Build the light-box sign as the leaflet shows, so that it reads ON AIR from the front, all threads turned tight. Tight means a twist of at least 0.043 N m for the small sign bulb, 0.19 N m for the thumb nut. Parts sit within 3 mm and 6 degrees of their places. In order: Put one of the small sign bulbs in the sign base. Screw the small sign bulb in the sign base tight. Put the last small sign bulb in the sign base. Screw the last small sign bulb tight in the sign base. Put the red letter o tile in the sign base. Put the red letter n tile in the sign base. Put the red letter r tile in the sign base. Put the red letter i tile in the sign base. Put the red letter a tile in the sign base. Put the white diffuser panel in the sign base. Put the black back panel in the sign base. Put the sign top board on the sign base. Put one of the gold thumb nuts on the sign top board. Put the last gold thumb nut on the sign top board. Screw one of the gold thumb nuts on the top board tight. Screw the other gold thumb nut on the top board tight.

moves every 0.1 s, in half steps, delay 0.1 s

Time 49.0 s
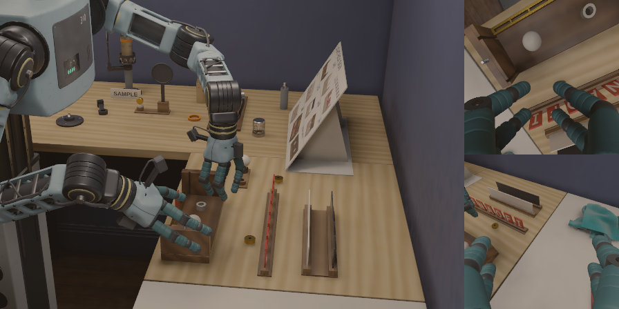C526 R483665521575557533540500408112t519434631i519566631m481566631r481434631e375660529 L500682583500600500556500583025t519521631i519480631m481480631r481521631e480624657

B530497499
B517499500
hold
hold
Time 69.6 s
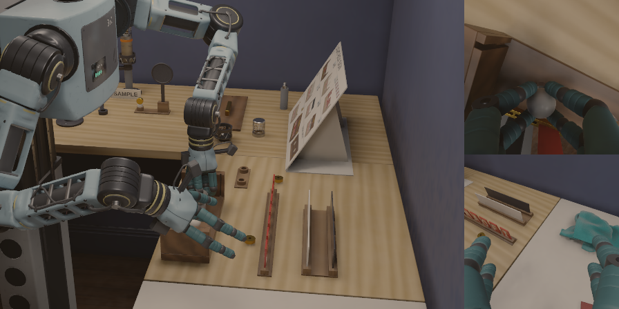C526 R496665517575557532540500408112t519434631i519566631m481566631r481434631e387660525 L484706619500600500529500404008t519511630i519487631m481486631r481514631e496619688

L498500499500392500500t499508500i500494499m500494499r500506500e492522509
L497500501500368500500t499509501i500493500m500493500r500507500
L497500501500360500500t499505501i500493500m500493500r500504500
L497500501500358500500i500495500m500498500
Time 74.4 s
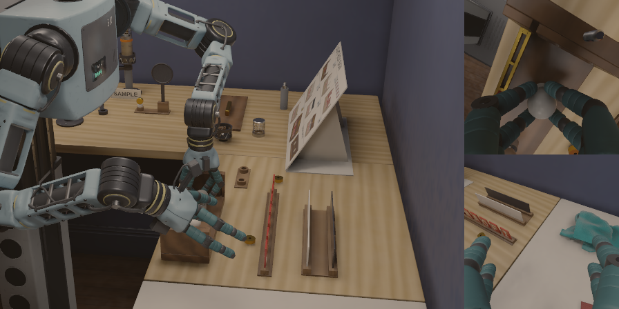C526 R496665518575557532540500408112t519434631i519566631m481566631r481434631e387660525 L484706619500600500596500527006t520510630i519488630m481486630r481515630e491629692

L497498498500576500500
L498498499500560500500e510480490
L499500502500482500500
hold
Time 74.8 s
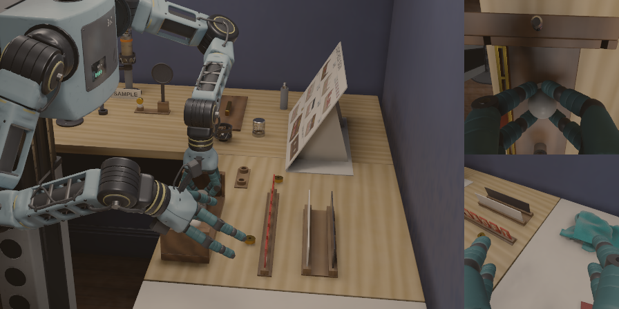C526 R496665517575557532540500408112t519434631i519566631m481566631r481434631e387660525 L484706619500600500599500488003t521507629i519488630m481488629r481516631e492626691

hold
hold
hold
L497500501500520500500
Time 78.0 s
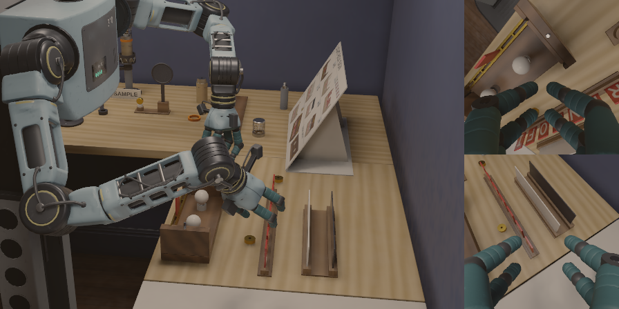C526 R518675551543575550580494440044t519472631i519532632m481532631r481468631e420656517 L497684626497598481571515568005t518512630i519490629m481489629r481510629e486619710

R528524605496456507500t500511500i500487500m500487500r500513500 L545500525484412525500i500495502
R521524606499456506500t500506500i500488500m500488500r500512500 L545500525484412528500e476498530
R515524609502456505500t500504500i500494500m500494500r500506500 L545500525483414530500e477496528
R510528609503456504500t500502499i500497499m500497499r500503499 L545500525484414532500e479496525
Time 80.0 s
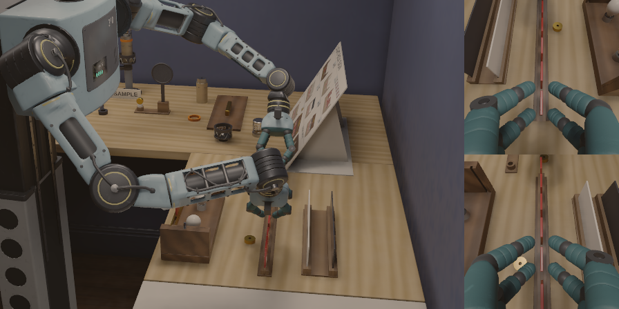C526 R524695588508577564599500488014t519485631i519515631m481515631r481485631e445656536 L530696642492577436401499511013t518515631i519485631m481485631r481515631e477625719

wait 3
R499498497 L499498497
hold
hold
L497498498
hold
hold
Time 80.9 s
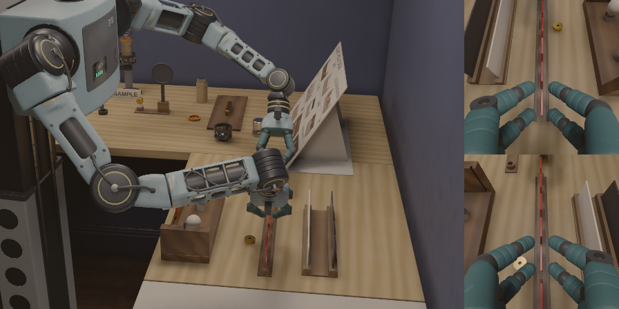C526 R524695588507576564599500488014t519485631i519515631m481515631r481485631e445655536 L531696642492577436401499512013t518515631i519485631m481485631r481515631e477625719

L498498499
R497512498 L498498499
R497534498
R496552500
R497562501
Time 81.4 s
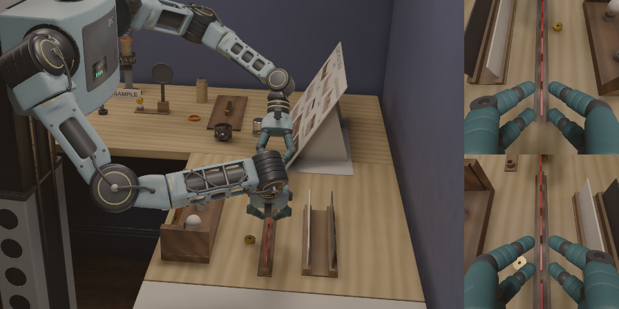C526 R524698587507576564599500488014t519485631i519515631m481515631r481485631e445656537 L531696642492577436401499512013t518515631i519485631m481485631r481515631e477625719

R498554499t500505500i500494500m500494500r500506500
R498536499
Rt500505500i500494500m500494500r500506500
R497506498t500505500i500494500m500494500r500506500
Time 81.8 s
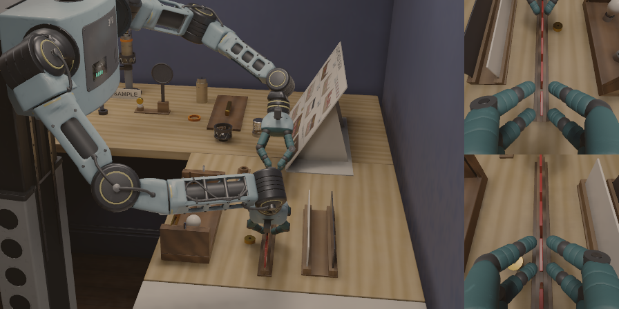C526 R524707588507576564599500489007t519488631i519512631m481512631r481488631e445656539 L531696642492577436401499512013t518515631i519485631m481485631r481515631e477625719

Rt500505500i500494500m500494500r500506500
Rt500501500i500498499m500498499r500502499
Rt500503498i500494497m500494497r500506497
R498500499t500506496i500489494m500489494r500511494
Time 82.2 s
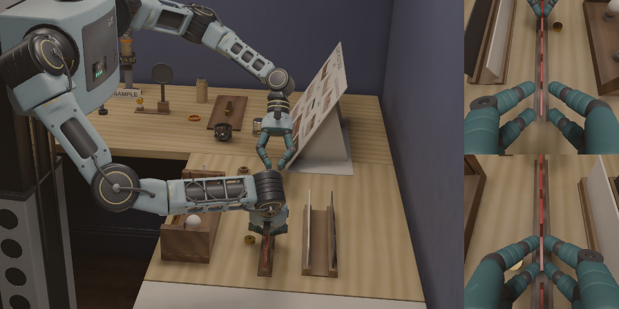C526 R524708588508576564599500488001t519491631i519508632m481509632r481492632e445657539 L530696642492577436401499512013t518515631i519485631m481485631r481515631e477625719

R498494499t500509496i500486493m500486493r500514493
R498472499t500508496
R498442499
R498408499
R495386504
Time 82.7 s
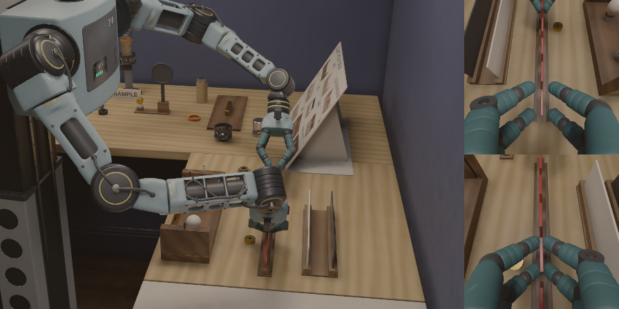C526 R524704588508577564599500488000t519492630i519507631m481508631r481492631e445656538 L531696642492577436401499512013t518515631i519485631m481485631r481515631e477625719

R482386524
R467400550
R449432579
R434464598
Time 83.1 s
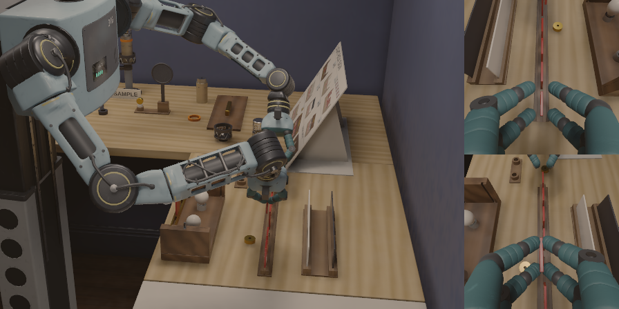C526 R522685591508577564599500488000t519492630i519507631m481508631r481492631e445655536 L531696642492577436401499512013t518515631i519485631m481485631r481515631e477625719

R419488604
R409496598
R398498587
R390498578
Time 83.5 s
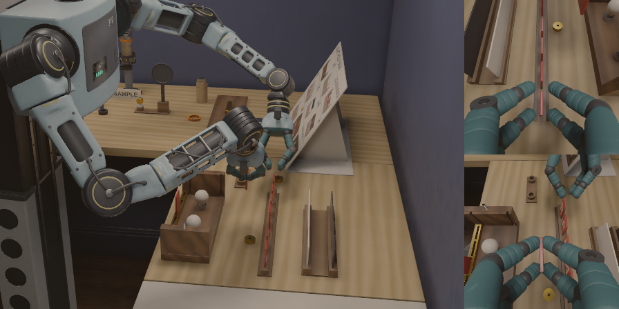C526 R509681608508577563599500488000t519492630i519507631m481508631r481492631e439660539 L531696642492577436401499512013t518515631i519485631m481485631r481515631e477625719

R385500571
R381500566
R378502562
R383508558
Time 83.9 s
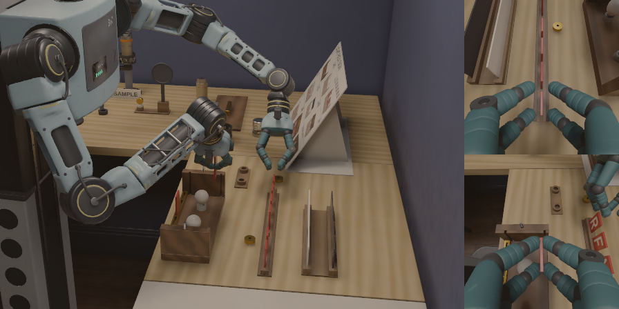C526 R490681621508577564599499488000t519492630i519507631m481508631r481492631e429665541 L530696642492577436401499512013t518515631i519485631m481485631r481515631e477625719

R409542543
R440576529
R468592512
R485586503
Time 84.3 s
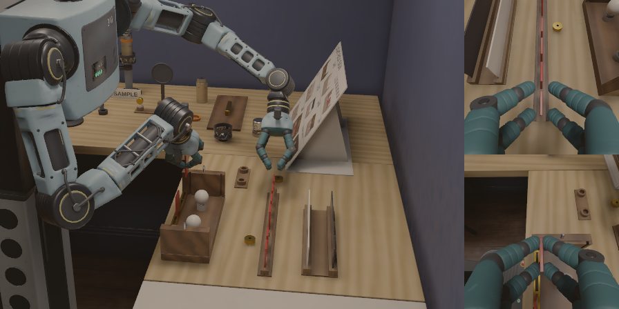C526 R474687629508577564599500488000t519492630i519507631m481508631r481492631e418668542 L530696642492577436401499512013t518515631i519485631m481485631r481515631e477625719

R494560499
R497534498
R498514499
R498506499
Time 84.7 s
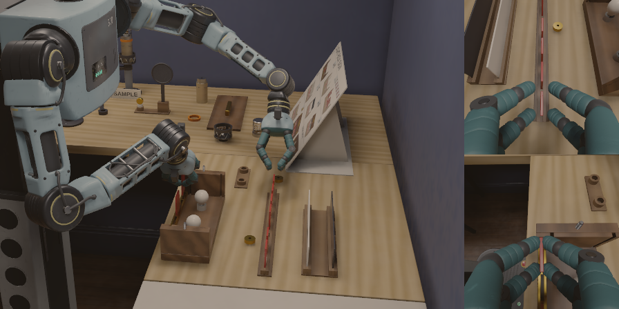C526 R472699630507576564599500488000t519492630i519507631m481508631r481492631e414669541 L531696642492577436401499512013t518515631i519485631m481485631r481515631e477625719

hold
hold
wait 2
R497498496503502499500
R499500497504502497500
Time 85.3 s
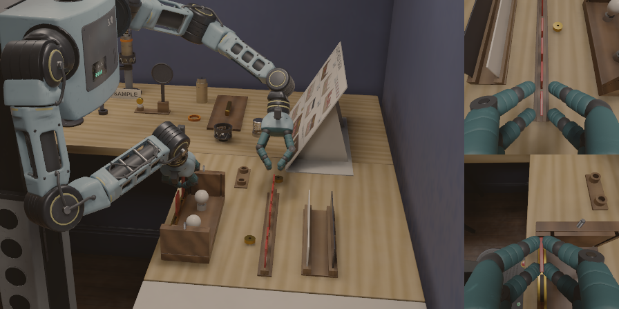C526 R472700630508576564599500488000t519492630i519507631m481508631r481492631e414669541 L531696642492577436401499512013t518515631i519485631m481485631r481515631e477625719

R499502497
R499506497
R499506497
R498508499
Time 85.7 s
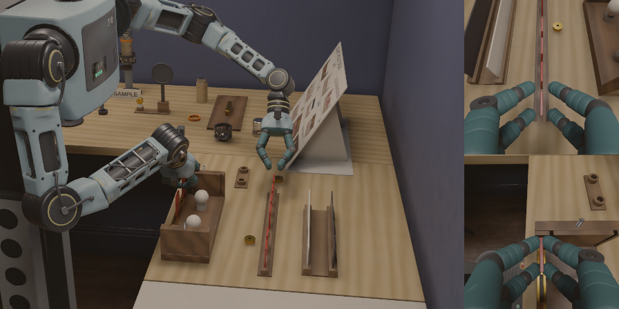C526 R472700630509575565599499487000t519492630i519507631m481508631r481492631e413669541 L530696642492577436401499512013t518515631i519485631m481485631r481515631e477625719

R498508499500502500500
R497508498500506500500
R497508498500508500500
R497508498501510498500
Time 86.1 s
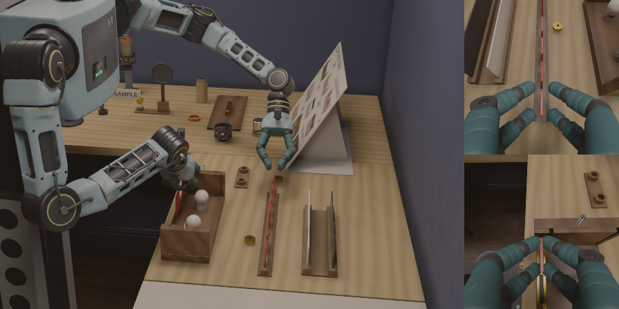C526 R472702630509575565599499486000t519492630i519507631m481508631r481492631e412669541 L531696642492577436401499512013t518515631i519485631m481485631r481515631e477625719

R496506500t500507497
R498504499500506500500
R498502499
hold
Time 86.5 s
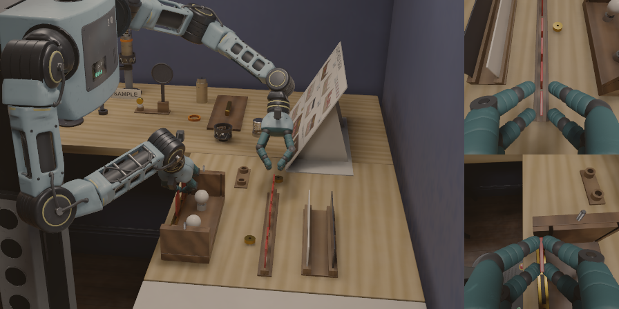C526 R472703630513575565598499482000t519492630i519507631m481508631r481492631e410669541 L530696642492577436401499512013t518515631i519485631m481485631r481515631e477625719

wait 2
Rt500503499i500494497m500493497r500507497
Rt500501500i500501500m500499500r500499500
Rt500498500i500502500m500502500r500498500
Rt500496500i500504500m500504500r500496500
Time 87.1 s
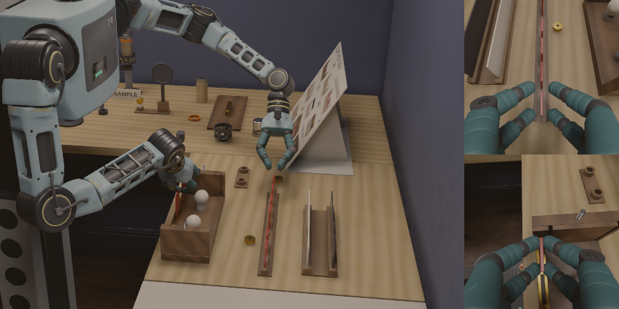C526 R472703630513575564598499481001t519491631i519509631m481509632r481491631e410669541 L531696642492577436401499512013t518515631i519485631m481485631r481515631e477625719

Rt500495500i500504500m500504500r500496500
Rt500497500m500503500
Ri500503500m500503500r500497500
Rt500499500
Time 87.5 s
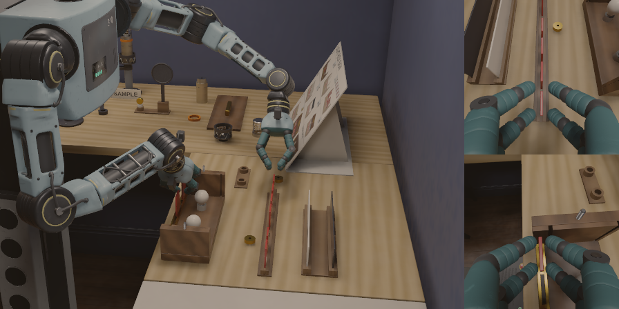C526 R472703630513575564598499481010t519487631i519513631m481513632r481488631e410669541 L531696642492577436401499512013t518515631i519485631m481485631r481515631e477625719

hold
hold
hold
R497474498 L498474499
R499444497t500499501i500501500m500501500r500499500 L498454499
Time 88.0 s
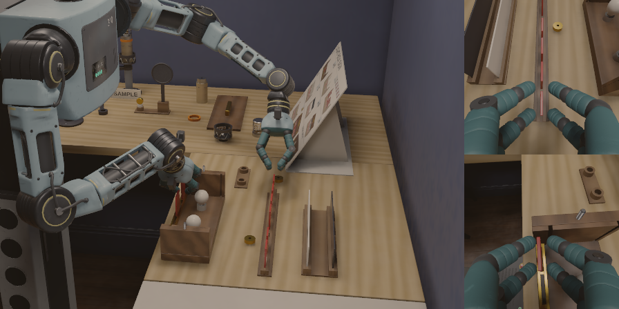C526 R472703630513575564598500481012t519486631i519514631m481514631r481486631e410669541 L531696642492577436401499512013t518515631i519485631m481485631r481515631e477625719

R512414495503498499500 L498458499
R531402490t500499500 L497482498
R562418480505496498500 L497516498
R593448469507496499500 L499538497
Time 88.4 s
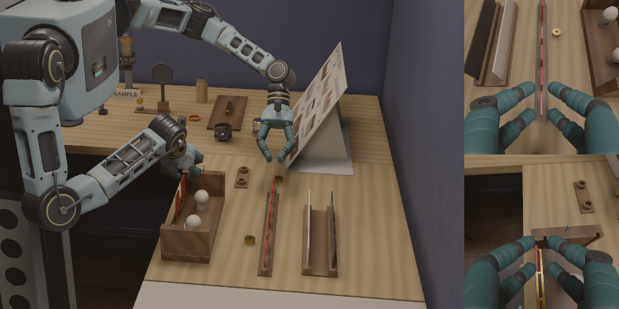C526 R474691629513575565598499482014t519485632i519515631m481515632r481485631e414669542 L530690642492577436401500511013t518515631i519485631m481485631r481515631e476623720

R615474463510496499500 L498536499
R624488459512496500500
R624494459513496498500
R624498459511496497500
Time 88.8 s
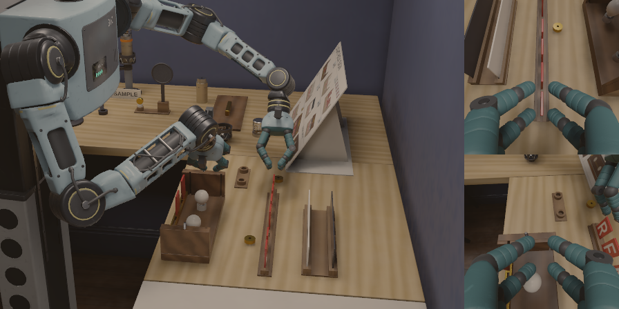C526 R493685624511572569599500484014t519485631i519515631m481515632r481485631e427666543 L531695642492577436401499512013t518515631i519485631m481485631r481515631e477625719

R624498459511496497500
R622504458509496496500
R611522461508498498500
R593544469506498497500
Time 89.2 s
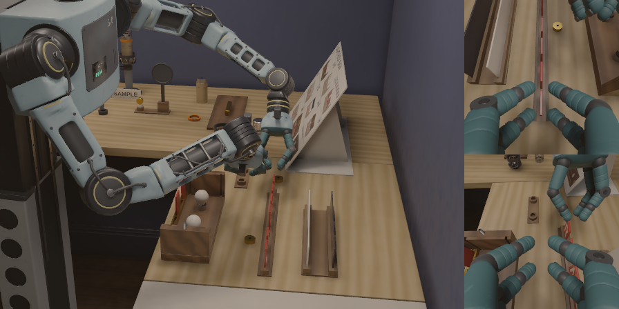C526 R514685618509567574599501488014t519485631i519515631m481515632r481485631e441661545 L530695642492577436401499512013t518515631i519485631m481485631r481515631e476625719

R557558479
R526562490
R506546494
hold
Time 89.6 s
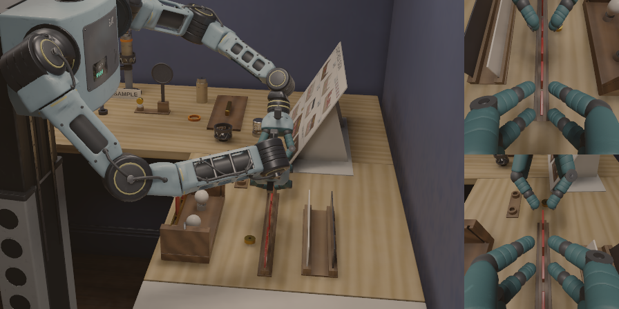C526 R527693614508564576599501489014t519485631i519515631m481515632r481485631e449656549 L531696642492577436401499512013t518515631i519485631m481485631r481515631e476625719

hold
hold
hold
hold
R497514498
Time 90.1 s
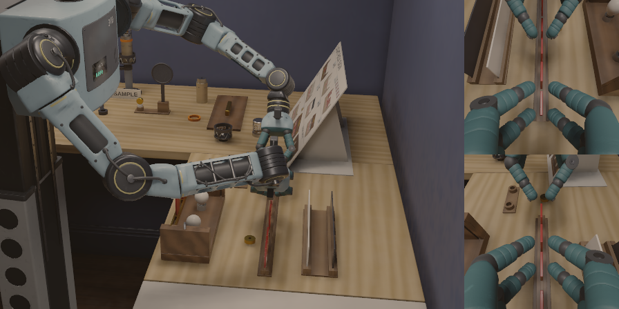C526 R527696614509564576599500489014t519485631i519515631m481515632r481485631e449656550 L530695642492577436401499512013t518515631i519485631m481485631r481515631e476625719

R497528498
R497542498
R497546498
R498546499
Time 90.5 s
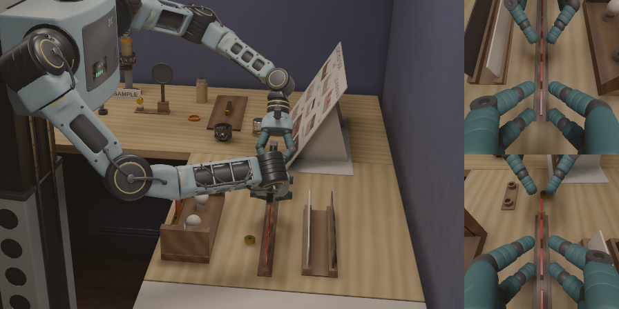C526 R527700614509564576599500489014t519485631i519515631m481515632r481485631e449656551 L530695642492577436401499512013t518515631i519485631m481485631r481515631e476625719

R498542499t500505500i500495500m500494500r500506500
R497530498
R497516498t500505500i500495500m500494500
R497506498t500505500i500494500m500494500r500506500
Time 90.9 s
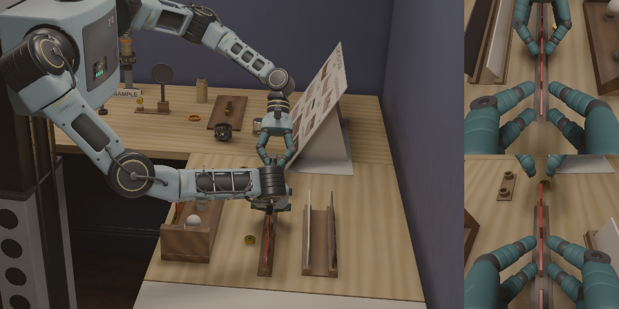C526 R527708614509564576599500489008t519488631i519512631m481512632r481489631e450656553 L530695642492577436401499512013t518515631i519485631m481485631r481515631e476625719

Rt500505500i500495500m500494500r500506500
Rt500503500i500495500m500499499r500501500
Rt500502498i500495497m500493496r500506497
Rt500505497i500490494m500488494r500511494
Rt500508496i500487493m500485493r500514493
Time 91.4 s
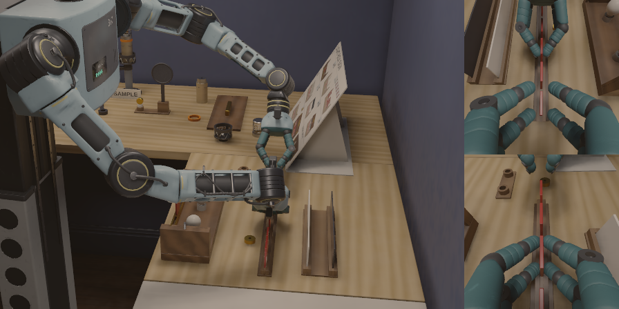C526 R527709614509564576599500489001t519492631i519508632m481509632r481491632e450656553 L530695642492577436401499512013t518515631i519485631m481485631r481515631e476625719

R498484499
R498458499
R497424498
R496394500
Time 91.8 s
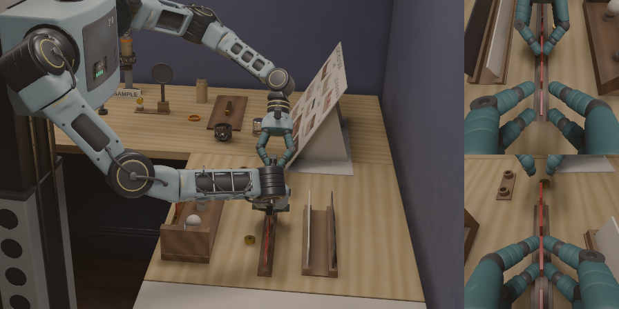C526 R527706614509564576599500489000t519492631i519507631m481507631r481492631e449656553 L530696642492577436401499512013t518515631i519485631m481485631r481515631e476625719

R482384504
R458388513
R426416522502500501500
R396452526
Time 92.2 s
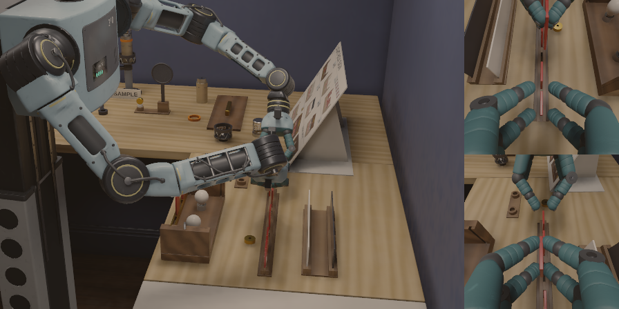C526 R525688614509565576599499488000t519492631i519507631m481507631r481492631e447657548 L531695642492577436401499512013t518515631i519485631m481485631r481515631e476625719

R373480525
R365494521
R360498516
R360500509
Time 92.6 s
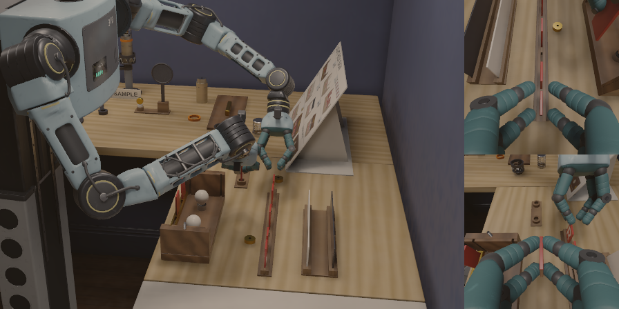C526 R506682618510565576599499487000t519492631i519507631m481507631r481492631e434664543 L530695642492577436401499512013t518515631i519485631m481485631r481515631e476625719

R359502506
R360502504
R378524505
R411562503
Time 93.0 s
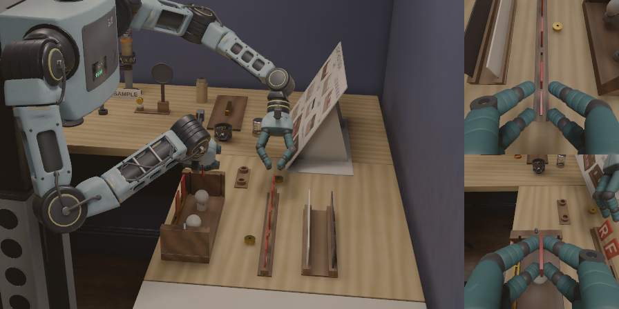C526 R482682619510564576599499487000t519492631i519507631m481507631r481492631e415667537 L530695642492577436401499512013t518515631i519485631m481485631r481515631e477625719

R448590503
R475594500
R489574499500500500500
R497546498
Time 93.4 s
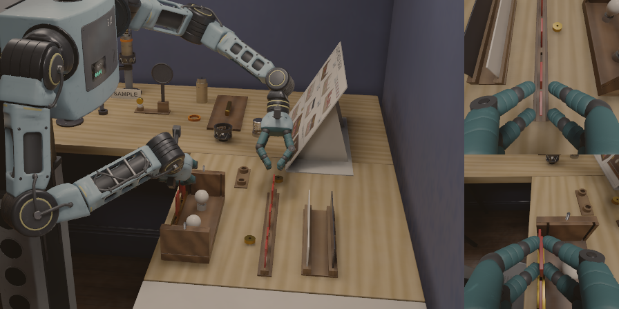C526 R471694620509564576599500488000t519492631i519507631m481507631r481492631e404667534 L530695642492577436401499512013t518515631i519485631m481485631r481515631e477625719

R497522498
R497510498
R498504499
hold
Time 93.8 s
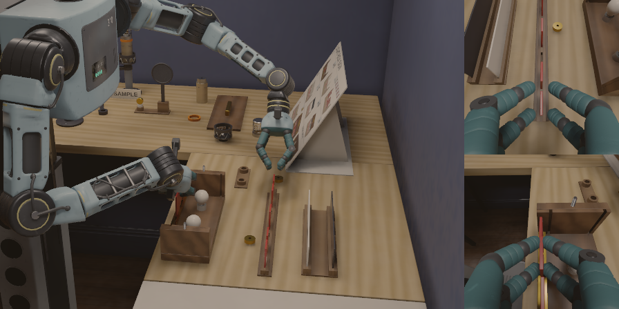C526 R471701620509564576599500488000t519492631i519507631m481507631r481492631e402667534 L530695642492577436401499512013t518515631i519485631m481485631r481515631e477625719

hold
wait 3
R498500499500502500500
R498502499
R498504499
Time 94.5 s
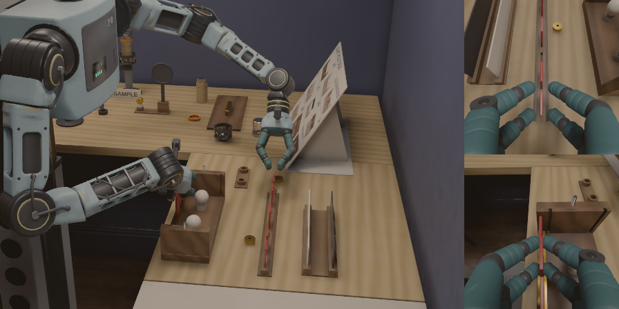C526 R471701620510564576599500488000t519492631i519507631m481507631r481492631e402667534 L530695642492577436401499512013t518515631i519485631m481485631r481515631e477625719

R498506499
R498506499
R498506499500502500500
R497508498500504500500
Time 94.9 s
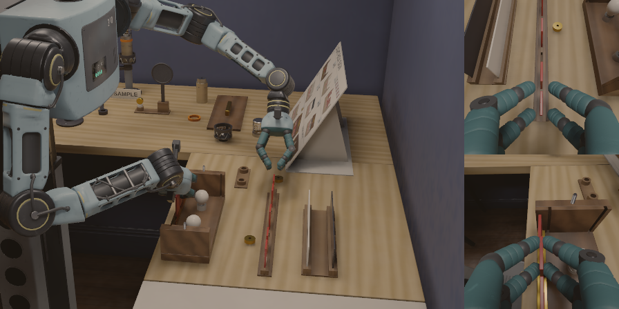C526 R471702620510564576599500487000t519492631i519507631m481507631r481492631e402667535 L530695642492577436401499512013t518515631i519485631m481485631r481515631e477625719

R496508500500508500500
R496508500500510500500
R497506501
R498506499
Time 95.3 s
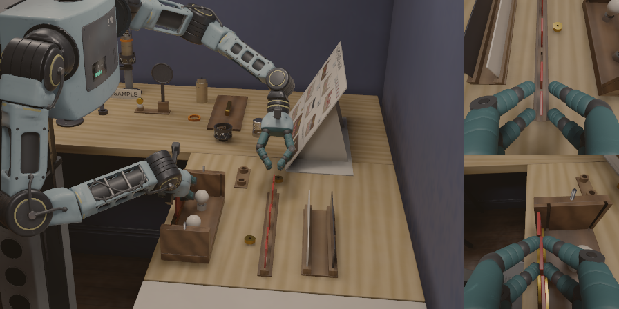C526 R471703620513564576599500483000t519492631i519507631m481508631r481493631e400667535 L530695642492577436401499512013t518515631i519485631m481485631r481515631e477625719

R498504499500502500500
hold
hold
hold
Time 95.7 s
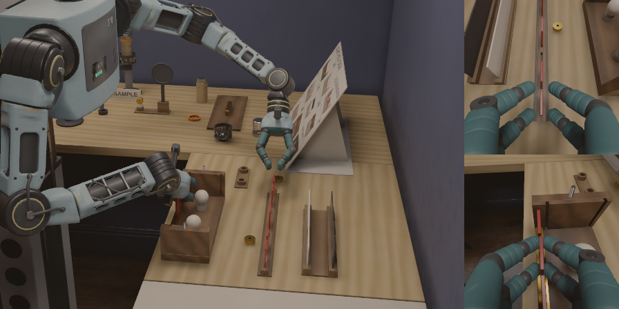C526 R471704620514564575598500481000t519492631i519507631m481508631r481493631e400667535 L530695642492577436401499512013t518515631i519485631m481485631r481515631e477625719

Rt500504499i500494498m500493498r500507497
Rt500501500i500501500m500499500r500499500
Rt500498500i500502500m500502500r500498500
Rt500496500i500504500m500504500r500496500
Rt500495499i500504499m500504499r500496499
Rt500496500r500496500
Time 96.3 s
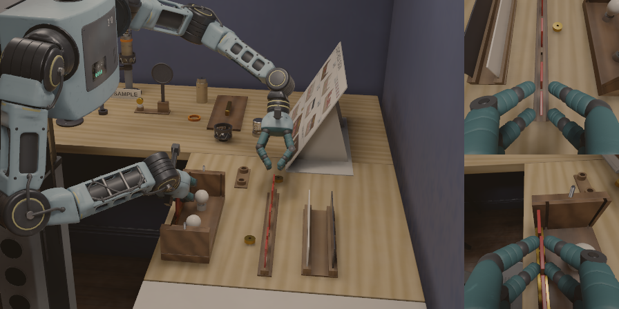C526 R471704620514564575598500481004t519490631i519510631m481510632r481490631e400667535 L530695642492577436401499512013t518515631i519485631m481485631r481515631e477625719

Rt500498500i500503500m500503499r500497500
Rr500498500
hold
Rt500499500
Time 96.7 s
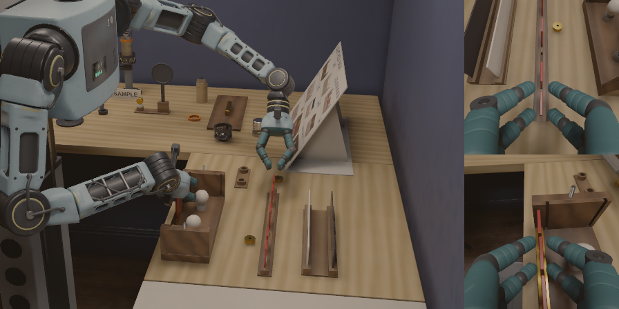C526 R471704620514564575598500481011t519486631i519514631m481514631r481487631e400667535 L530695642492577436401499512013t518515631i519485631m481485631r481515631e477625719

hold
hold
hold
Le499508497
L499498497e491526495
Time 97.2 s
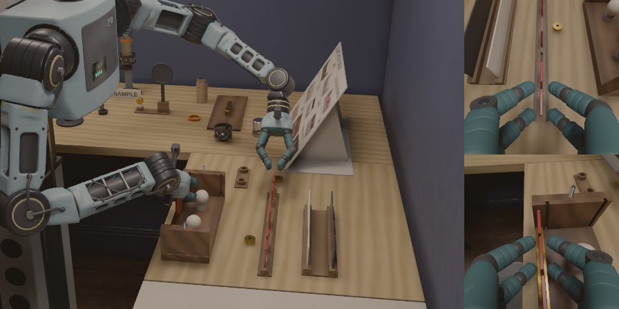C526 R471704620514564575598500481012t519485631i519514631m481514631r481486631e400667535 L530695642492577436401499512013t518515631i519485631m481485631r481515631e477625719

Le481544494
Le475556491
L498500499500500500500e473560487
Le471562482
